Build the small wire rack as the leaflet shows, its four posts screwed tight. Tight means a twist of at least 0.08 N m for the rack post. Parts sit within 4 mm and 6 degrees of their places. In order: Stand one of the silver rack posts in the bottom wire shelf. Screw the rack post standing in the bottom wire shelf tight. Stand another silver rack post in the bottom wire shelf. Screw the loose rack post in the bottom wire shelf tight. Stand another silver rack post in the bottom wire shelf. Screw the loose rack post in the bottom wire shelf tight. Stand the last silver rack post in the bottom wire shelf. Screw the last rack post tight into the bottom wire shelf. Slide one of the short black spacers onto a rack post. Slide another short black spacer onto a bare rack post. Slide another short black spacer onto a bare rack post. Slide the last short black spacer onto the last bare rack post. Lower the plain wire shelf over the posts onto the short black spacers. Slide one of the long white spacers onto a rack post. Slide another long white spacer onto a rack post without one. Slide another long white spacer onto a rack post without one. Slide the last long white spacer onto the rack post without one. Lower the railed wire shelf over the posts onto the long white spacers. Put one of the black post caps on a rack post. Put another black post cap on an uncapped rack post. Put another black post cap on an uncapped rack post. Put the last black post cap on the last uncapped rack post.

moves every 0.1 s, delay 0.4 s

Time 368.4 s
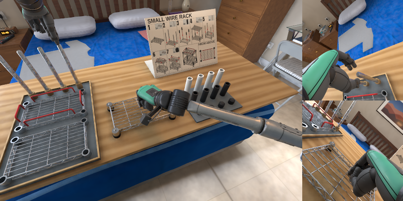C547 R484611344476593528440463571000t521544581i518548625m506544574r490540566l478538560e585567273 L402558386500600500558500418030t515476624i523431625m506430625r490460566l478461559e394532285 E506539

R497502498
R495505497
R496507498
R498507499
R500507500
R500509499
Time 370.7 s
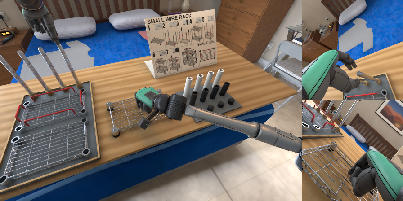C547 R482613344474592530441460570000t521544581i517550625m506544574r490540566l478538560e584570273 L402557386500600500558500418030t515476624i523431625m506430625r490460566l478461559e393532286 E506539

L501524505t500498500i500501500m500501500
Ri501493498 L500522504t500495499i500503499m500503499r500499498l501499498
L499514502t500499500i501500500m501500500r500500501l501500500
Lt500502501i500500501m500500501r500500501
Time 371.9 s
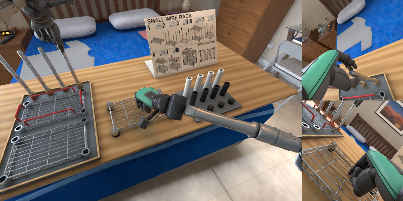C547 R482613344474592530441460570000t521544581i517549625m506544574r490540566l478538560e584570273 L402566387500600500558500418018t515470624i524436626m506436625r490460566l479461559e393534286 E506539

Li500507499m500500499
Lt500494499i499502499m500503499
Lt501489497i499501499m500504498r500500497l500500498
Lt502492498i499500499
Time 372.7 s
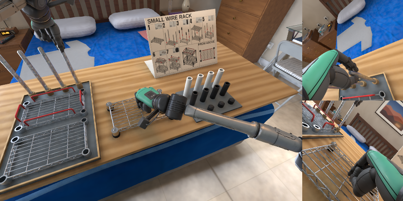C547 R482613344474592530441460570000t521544580i517547624m506544574r490540566l478538560e584570273 L402566387500600500558500418008t515466625i524445626m506441626r490460564l479461558e393534286 E506539

hold
hold
L500502502
L499502503
Ri501496498
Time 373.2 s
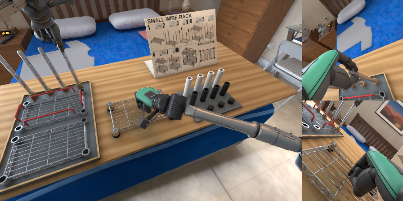C547 R482613344474592530441460570000t521544580i518546624m506544574r490540566l478538560e584570273 L402566387500600500558500418008t516466624i524444626m507441625r490459561l479460555e393534286 E506539

L500502503
hold
hold
Ri500497499 L500497502
Ri500498499 L500490502
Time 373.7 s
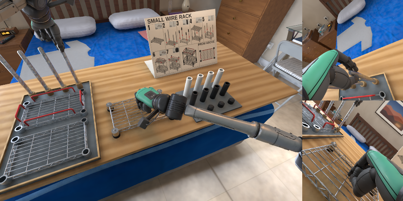C547 R482613344474592530441460570000t521544580i518545623m506544574r490540566l478538560e584570273 L402566388500600500558500418008t516466624i524444625m506441625r490459561l479460555e393534286 E506539

L503481502500499500500
Ri499501500 L507477502500497500500
Ri499502501 L518477502500494500500
L528480502500492500500t499493498i500503499r500499499l500500499
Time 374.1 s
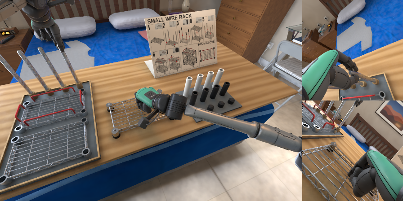C547 R482613343474592530441460570000t521543580i518545623m506544574r490540566l478538560e584570273 L402565388500600500558500418008t516466624i524444625m506441625r490459561l479460555e394534286 E506539

Ri499500500 L537482503499491500500t499492498r500499498
Ri500500499 L542483503499490500500m500505498l500499498e527488515
L549488503499490500500r499500498e533488518
Ri500499499 L556494502500490501500t500493498e536491517
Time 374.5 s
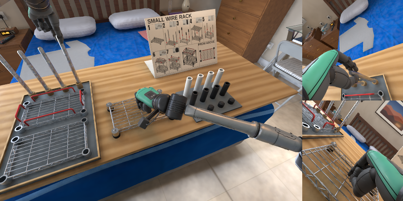C547 R482613343474592530440460570000t521544580i517546624m506544574r490540566l478538560e584570273 L407556387500600501562500422008t516466624i524444625m506441625r490459561l479460555e396531288 E506539

Ri500499500 L560498502500490500500m499505498e541493517
Ri500498499 L560499501500490500500e545493516
Ri500497499 L559499500499490500500e550493513
L559498497499490500500e552493510
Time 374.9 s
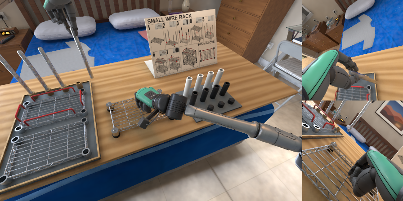C547 R482613343474592530440460570000t521544580i517548624m506544574r490540566l478538560e584570273 L425550387500600500572500431008t515466624i524445625m507441625r490458559l478459553e407527295 E506539

L558499493500489500500e551493506
L557500488500489500500
L554499482500489500500
L551500476499490500500
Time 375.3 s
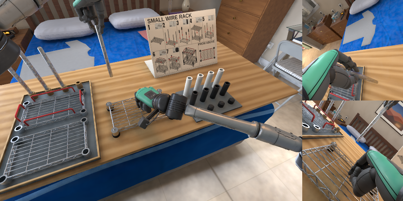C547 R482613343474592530441460570000t521544580i517549624m506544574r490540566l478538560e584570273 L449549387500600500582500442008t515466624i524445625m506441625r490459558l478459553e425524301 E506539

Ri500495499 L549500471499491500500e528488495
L548500468499491500500e524476491
L545500464499490500500e521469488
Ri501495498e498504499 L543502461499489500500e524471486
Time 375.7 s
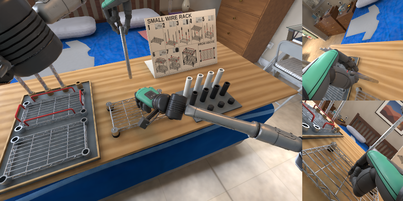C547 R481613343474592530441460570000t521544580i517549625m506544574r490540566l478538560e584570273 L472548380500600500590500456008t515466624i524445625m506441625r490459558l478459553e444522302 E506539

L541500461499489499500e525473484
Ri501494498 L541502461499490499500e529477482
L538504464499492500500e529484483
L535508467498494500500t501492498e527491485
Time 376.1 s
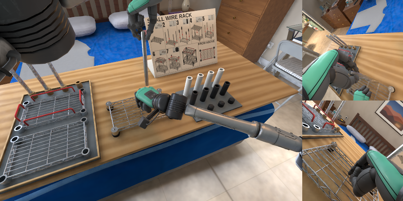C547 R482612343474592530441460570000t521544580i517550625m506544574r490540566l478538560e584570273 L492548365499600501595501468008t515466624i524445625m506441625r490459558l478459553e455514299 E506539

L528511474498496499500
L521513481499498499500
Ri501494498 L514512487
L510511491
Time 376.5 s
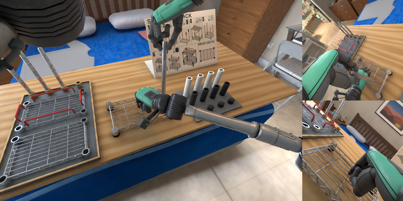C547 R482613344474592530441460570000t521544580i517549625m506544574r490540566l478538560e584570273 L508549349499600501598501481008t515466624i524445625m506441625r490459558l478459553e466505292 E506539

Ri501494498 L506509496
L503508500
L500506502
hold
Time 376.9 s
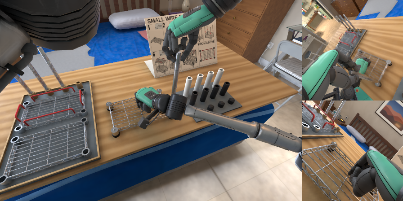C547 R482613343474592530441460570000t521544580i517548625m506544574r490540566l478538560e584570273 L516553341500600500599500484007t516465624i524445625m506441625r490459558l478459553e471505290 E506539

hold
hold
hold
L499502502499500501500t500493498m500506497
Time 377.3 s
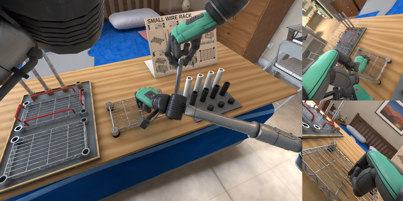C547 R482613343474592530441460570000t521544580i517548625m506544574r490540566l478538560e584570273 L518556340500600500599500483007t516465624i524445625m506441625r490459558l478459553e472506290 E506539

hold
L499503502499500501500
L499502502
hold
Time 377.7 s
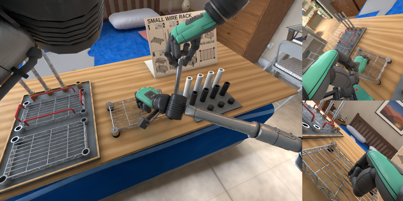C547 R482613343474592530441460570000t521544580i517548625m506544574r490540566l478538560e584570273 L517556340500600500599500483007t516465624i524445625m506441625r490459558l478459553e472506290 E506539

hold
hold
L499502501
L499503500
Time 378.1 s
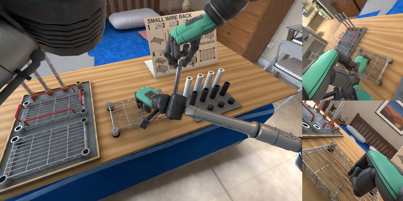C547 R482613343474592530441460570000t521544580i517548624m506544574r490540566l478538560e584570273 L517557340499600499599501483007t516466624i524445625m506441625r490459558l478459553e472507290 E506539

L500504501
L500504502
L500505502
L500500502
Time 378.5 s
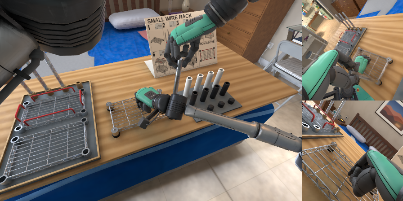C547 R482613343474592530441460570000t521544580i517548624m506544574r490540566l478538560e584570273 L517557339499600499599501483007t516466624i524445625m506441625r490459558l478459553e472507290 E506539

L500500502
hold
Ri501496498
hold
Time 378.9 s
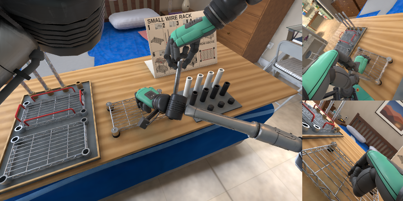C547 R482613344474592530441460570000t521544580i517548624m506544574r490540566l478538560e584570273 L517558339499600499599501483007t516466624i524445625m506441625r490459558l478459553e472507290 E506539

Ri500497499
L500500502
L500499502
L500498502
L500498502
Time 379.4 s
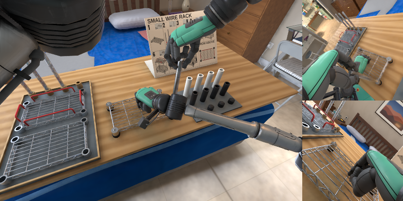C547 R482613343474592530441460570000t521544580i517547624m506544574r490540566l478538560e584570273 L517558339499600499599501483007t516466624i524445625m506441625r490459558l478459553e472507290 E506539

L501499502
hold
Ri500497499 L501501503
hold
hold
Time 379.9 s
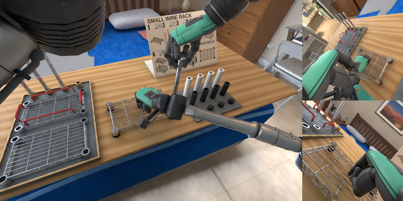C547 R482613343474592530441460570000t521544580i517548624m506544574r490540566l478538560e584570273 L517557339499600499599501483007t516466624i524445625m506441625r490459558l478459553e472507290 E506539

hold
hold
L499503502
L498504502
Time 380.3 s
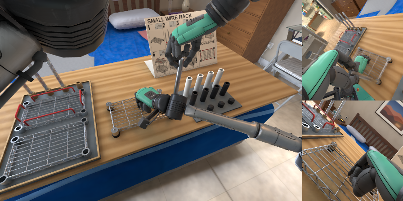C547 R482613343474592530441460570000t521544580i517548625m506544574r490540566l478538560e584570273 L518557340499600499599501483007t516466624i524445625m506441625r490459558l478459553e473507290 E506539

L499505502
Ri501496498 L499505502
L500500502
hold
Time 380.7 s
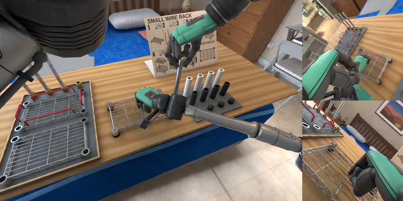C547 R482613343474592530441460570000t521544580i517549625m506544574r490540566l478538560e584570273 L518557340499600499599501483007t516466624i524445625m506441625r490459558l478459553e473508290 E506539

Ri500497499
Ri500498499
Ri500499499
Ri500499499
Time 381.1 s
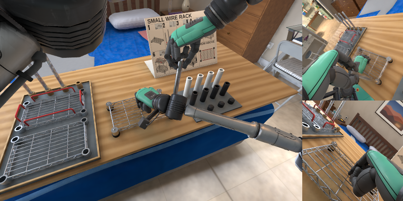C547 R482613344474592530441460570000t521544580i517548625m506544574r490540566l478538560e584570273 L517558340499600499599501483007t516466624i524445625m506441625r490459558l478459553e472508290 E506539

Ri500500499
L499500502
Ri500501500 L499499502
Ri499502500 L500498502
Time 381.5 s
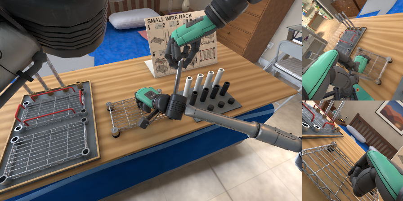C547 R482613343474592530441460570000t521544580i517548624m506544574r490540566l478538560e584570273 L518558340499600499599501483007t516466624i524445625m506441625r490459558l478459553e472508290 E506539

hold
Ri499503500 L501499503
hold
Ri499503501
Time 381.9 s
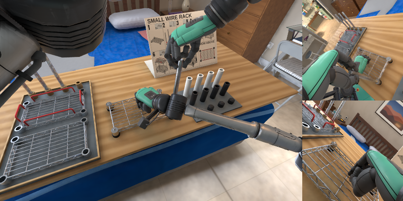C547 R481613343474592530441460570000t521544580i517548624m506544574r490540566l478538560e584570273 L517557340499600499599501483007t516466624i524445625m506441625r490459558l478459553e472508290 E506539

Ri499503501
hold
Ri500500499 Lm500505499
hold
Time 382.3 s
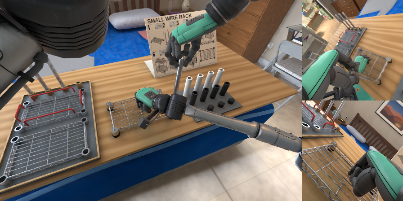C547 R482613343474592530441460570000t521544580i517549625m506544574r490540566l478538560e584570273 L518556340499600499599501483007t516466624i524445625m506441625r490459558l478459553e473508290 E506539

Ri500500499
Ri500498499
Ri500497499 L499501503
Ri500496499
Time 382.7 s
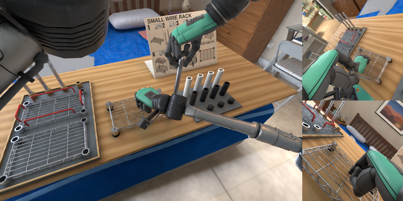C547 R482613343474592530441460570000t521544580i516552626m506544574r490540566l478538560e584570273 L518556340499600499599501483007t516466624i524445625m506441625r490459558l478459553e473508290 E506539

Ri501495499
Ri501494499
hold
Ri501494498
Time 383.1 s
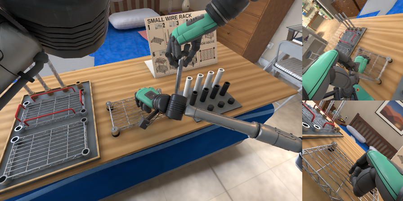C547 R482613343474592530441460570000t521544580i516553625m506544574r490540566l478538560e584570273 L518557340499600499599501483007t516466624i524445625m506441626r490459558l478459553e473508290 E506539

L499501503499500501500e503499497
L498501503498500501500e507498497
Ri501492498 L498501503498500501500e506498497
Ri501491497 L498501503498500501500e506500498
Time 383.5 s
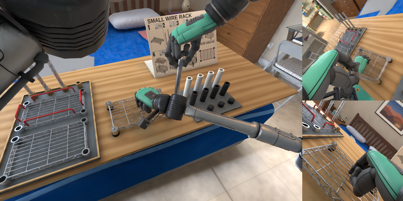C547 R482613343474592530441460570000t521544580i516553626m506544574r490540566l478538560e584570273 L518557340499600499599501483007t516466624i524445625m506441626r490459558l478459553e473508290 E506539

L498501503497500501500e506501497
L498501503e504502499
Ri501491497 Le502500500
hold
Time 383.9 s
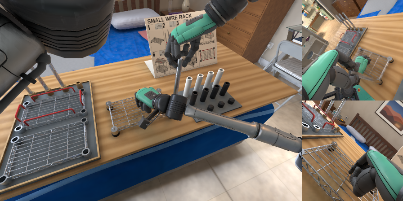C547 R482613344474592530441460570000t521544580i516553626m506544574r490540566l478538560e584570273 L517557340498600497599502483007t516466624i524445625m506441626r490459558l478459553e475507289 E506539

hold
Ri502489496 L499501502
Ri502488496
Ri502487495
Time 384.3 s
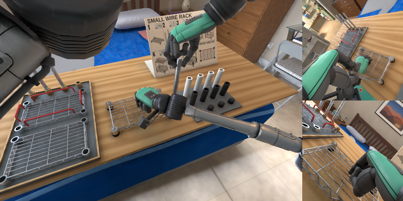C547 R481613343474592530441460570000t521544580i516552626m506544574r490540566l478538560e584570273 L517557340497600495599502483007t516466624i524445625m506441626r490459558l478459553e476508288 E506539

Ri502487495 L500501502
Ri502490496 L499502502
L499503502
Ri502491497 L499503502
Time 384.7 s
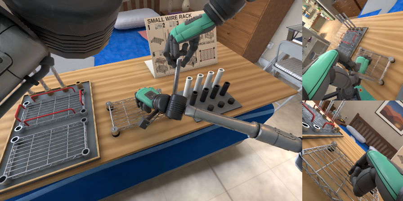C547 R482613344474592530441460570000t521544580i517551625m506544574r490540566l478538560e584570273 L517557341497600495599502483007t516466624i524445625m506441626r490459558l478459553e476508288 E506539

L500503502
L500500501
hold
hold
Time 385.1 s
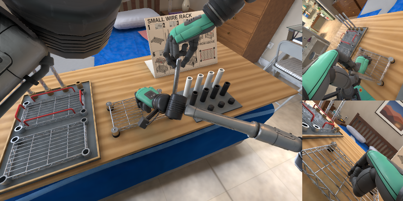C547 R481613344474592530441460570000t521544580i518547624m506544574r490540566l478538560e584570273 L516557341497600495599502483007t516466624i524445625m506441626r490459558l478459553e476508288 E506539

Ri500490496
hold
hold
Ri501492497 L500499502
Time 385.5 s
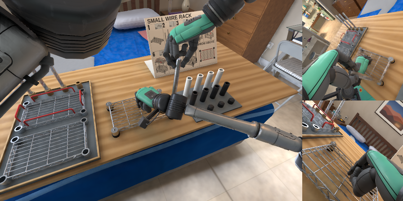C547 R482613344474592530441460570000t521544580i519548625m506544574r490540566l478538560e584570273 L516557341497600495599502483007t516466624i524445625m506441626r490459558l478459553e475508288 E506539

L500498502
L500498501
L500499500
Ri501493497 L500500500
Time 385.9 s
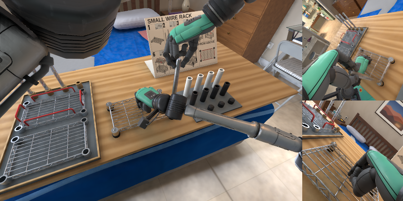C547 R481613344474592530441460570000t521544580i517546624m506544574r490540566l478538560e584570273 L516557341497600495599502483007t516466624i524445625m506441626r490459558l478459553e476508288 E506539

L500500500
L500500500
Ri500497499
hold
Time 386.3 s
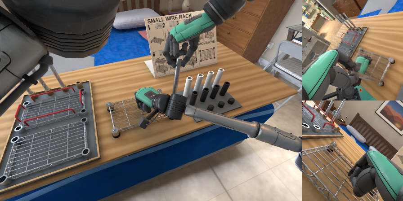C547 R481613344474592530441460570000t521544580i517546624m506544574r490540566l478538560e584570273 L516557340497600495599502483007t516466624i524445625m506441626r490459558l478459553e475507288 E506539

L500501502
Ri500495498
Ri500495498 L500502502
Ri500496498 L500502501
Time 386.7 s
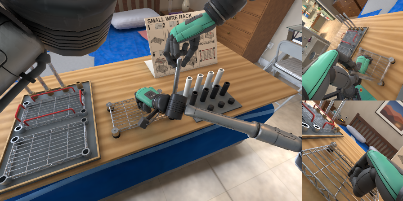C547 R481613344474592530441460570000t521543580i518545623m506544574r490540566l478538560e584570273 L516556340497600495599502483007t516466624i524445625m506441626r490459558l478459553e475507288 E506539

L501503500
Ri500497498
Ri501494497
Ri500495498 L500501502
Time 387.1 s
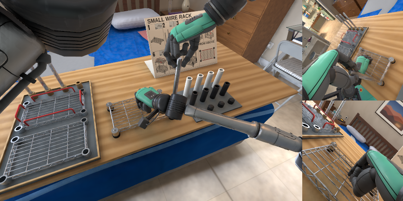C547 R481613343474592530441460570000t521544580i517546624m506544574r490540566l478538560e584570273 L517556340497600495599502483007t516466624i524445625m506441626r490459558l478459553e475507288 E506539

Ri500496499
hold
Ri500495498
Ri500497499 L500501502
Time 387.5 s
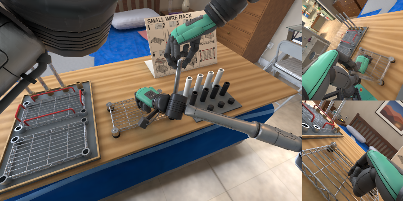C547 R481612344474592530441460570000t521544580i517547624m506544574r490540566l478538560e584570273 L517557339497600495599502483007t516466624i524445625m506441626r490459558l478459553e475507288 E506539

Ri500498499 L500501501
hold
L500501501
Ri500497499
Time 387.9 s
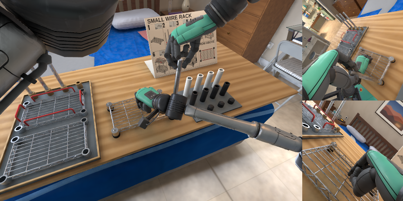C547 R481613343474592530441460570000t521544580i517546624m506544574r490540566l478538560e584570273 L517557339497600495599502483007t516466624i524445625m506441626r490459558l478459553e475507288 E506539

hold
L500500502
Ri499499499
hold
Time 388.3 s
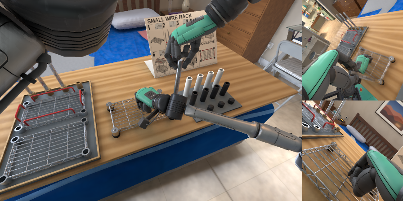C547 R482613343474592530441460570000t521544580i517546624m506544574r490540566l478538560e584570273 L517557339497600495599502483007t516466624i524445625m506441626r490459558l478459553e475507288 E506539

Ri499500500
L499501503
L498501503
hold
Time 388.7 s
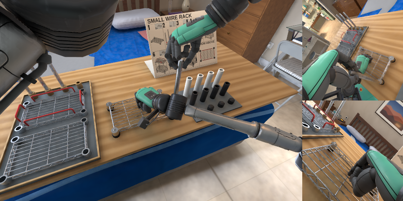C547 R482613343474592530441460570000t521544580i517547624m506544574r490540566l478538560e584570273 L517557339497600495599502483007t516466624i524445625m506441626r490459558l478459553e475507288 E506539

hold
L499501503
hold
hold
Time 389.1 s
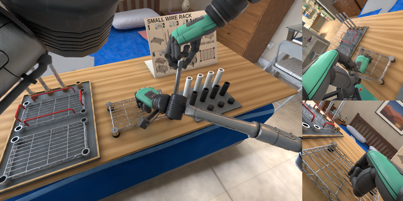C547 R482613343474592530441460570000t521544580i517548625m506544574r490540566l478538560e584570273 L517557339497600495599502483007t516466624i524445625m506441626r490459558l478459553e475507288 E506539

hold
L499500503
Ri500497499 L499500504
L499501504
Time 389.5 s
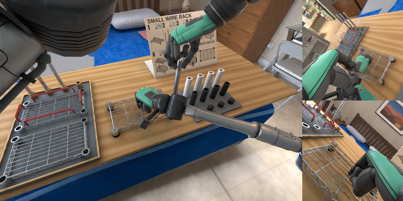C547 R482613343474592530441460570000t521544580i517549625m506544574r490540566l478538560e584570273 L517557339497600495599502483007t516466624i524445625m506441626r490459558l478459553e475507289 E506539

L499501503
Ri500496498
hold
Ri500497498
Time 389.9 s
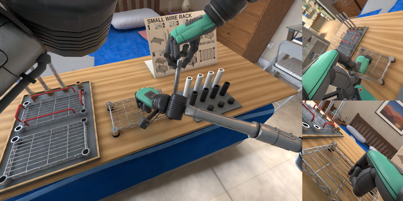C547 R482613343474592530441460570000t521544580i517549625m506544574r490540566l478538560e584570273 L517557340497600495599502483007t516466624i524445625m506441626r490459558l478459553e475507288 E506539

Ri500498499
hold
Ri499500500
L500501501
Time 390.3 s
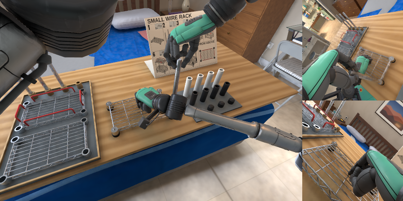C547 R482613344474592530441460570000t521544580i517549625m506544574r490540566l478538560e584570273 L517557340497600495599502483007t516466624i524445625m506441626r490459558l478459553e475507288 E506539

Ri499501500
hold
Ri500499499
hold
